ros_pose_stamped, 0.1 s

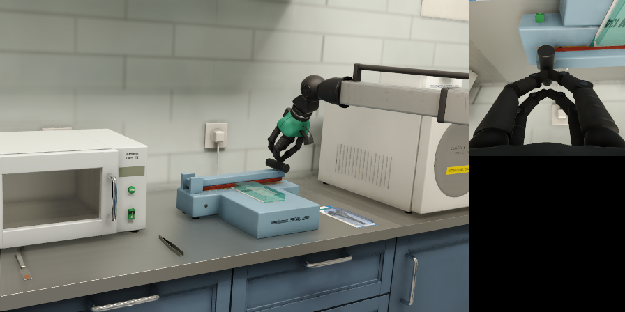R 952 -569 159, 38 -38 -84, 70 71 0, 0, tips 18 -3 146, 18 7 146, -18 5 147, -18 -5 147. Camera 726 1132 486, 20 -96 -20, -97 -22 6
pose: {position: {x: 0.9516, y: -0.5690, z: 0.1595}, orientation: {x: 0.365, y: 0.888, z: -0.106, w: 0.259}}
gripper: {position: 0.0000}
thumb: {thumb_x: 0.0181, thumb_y: -0.0034, thumb_z: 0.1461}
index: {index_x: 0.0184, index_y: 0.0069, index_z: 0.1457}
middle: {middle_x: -0.0184, middle_y: 0.0050, middle_z: 0.1469}
ring: {ring_x: -0.0184, ring_y: -0.0050, ring_z: 0.1470}

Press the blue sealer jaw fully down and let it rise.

pose: {position: {x: 0.9528, y: -0.5698, z: 0.1521}, orientation: {x: 0.368, y: 0.894, z: -0.096, w: 0.235}}
thumb: {thumb_x: 0.0181, thumb_y: 0.0056, thumb_z: 0.1431}
index: {index_x: 0.0184, index_y: -0.0031, index_z: 0.1417}
middle: {middle_x: -0.0184, middle_y: -0.0080, middle_z: 0.1409}
ring: {ring_x: -0.0184, ring_y: 0.0080, ring_z: 0.1409}
